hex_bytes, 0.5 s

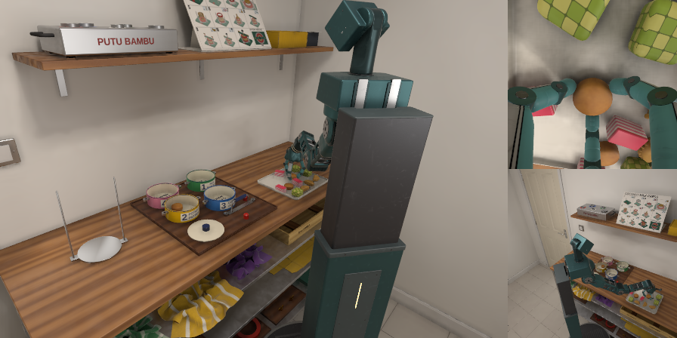R 233 739 1531, 0 100 0, 58 0 -82, 47, tips 0 -31 152, 28 16 152, -28 16 152. Base. Camera 760, 2 42 91, 100 -4 0

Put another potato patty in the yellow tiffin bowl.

800800800800800800D0E80081F7F37DF7ED7FB8317E47EC800800800
